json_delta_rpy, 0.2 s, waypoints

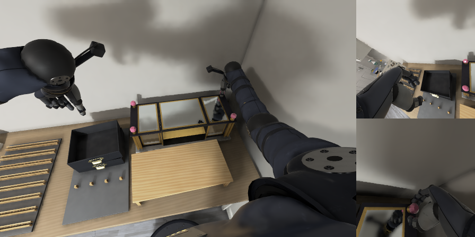R 624 -550 203, -8 7 -99, 70 -70 -11, 33, tips 15 21 124, 23 69 125, 6 69 125, -10 43 57, -22 41 51. L 531 101 475, 0 0 -100, -87 -50 0, 29, tips 15 -25 124, 24 -68 125, 7 -69 125, -10 -40 66, -21 -39 60. Base. Head -25 52. Camera 118 -33 828, 56 -26 -79, -43 -90 0

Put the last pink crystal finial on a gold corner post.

{"right": {"position": {"x": -0.1, "y": -0.6, "z": 0.8}, "rotation": {"roll": 0.4, "pitch": -0.3, "yaw": 23.5}, "grip": 0.39, "thumb": {"thumb_x": 0.1, "thumb_y": 0.0, "thumb_z": 0.8}, "index": {"index_x": 0.0, "index_y": 4.0, "index_z": 0.0}, "middle": {"middle_x": 1.0, "middle_y": 6.3, "middle_z": 0.0}, "ring": {"ring_x": 0.0, "ring_y": -2.0, "ring_z": 7.0}, "little": {"little_x": 0.1, "little_y": -1.7, "little_z": 4.7}}, "left": {"position": {"x": -0.2, "y": 0.2, "z": 0.1}, "thumb": {"thumb_x": 0.2, "thumb_y": -0.2, "thumb_z": 0.0}, "index": {"index_x": -0.1, "index_y": 0.2, "index_z": 0.0}, "middle": {"middle_x": -0.1, "middle_y": 0.3, "middle_z": -0.1}, "ring": {"ring_x": 0.0, "ring_y": 0.1, "ring_z": -0.4}, "little": {"little_x": 0.0, "little_y": -0.1, "little_z": 0.0}}}
